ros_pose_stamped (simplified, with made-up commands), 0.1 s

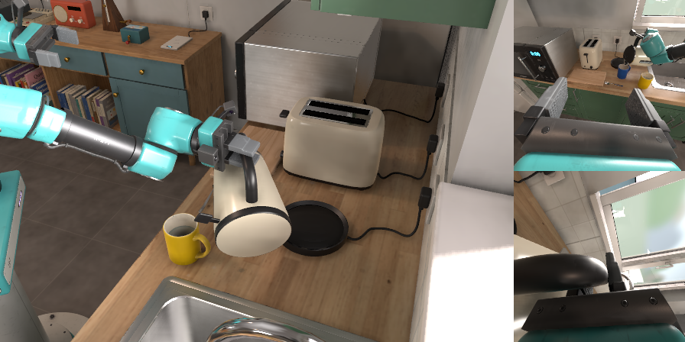R 758 -457 289, 74 -66 -8, -1 -13 99, 23. L 416 45 370, 88 -44 -16, -46 -86 -20, 94. Camera 552 -1151 787, 24 77 -60, 95 -31 -1
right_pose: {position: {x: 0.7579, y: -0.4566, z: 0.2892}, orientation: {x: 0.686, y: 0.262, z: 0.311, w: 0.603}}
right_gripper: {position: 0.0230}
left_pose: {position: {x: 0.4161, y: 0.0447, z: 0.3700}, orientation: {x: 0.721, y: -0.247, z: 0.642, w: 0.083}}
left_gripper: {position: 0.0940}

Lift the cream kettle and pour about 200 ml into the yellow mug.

right_pose: {position: {x: 0.7593, y: -0.4500, z: 0.2940}, orientation: {x: 0.676, y: 0.271, z: 0.303, w: 0.615}}
right_gripper: {position: 0.0000}
left_pose: {position: {x: 0.4160, y: 0.0447, z: 0.3700}, orientation: {x: 0.721, y: -0.247, z: 0.642, w: 0.083}}
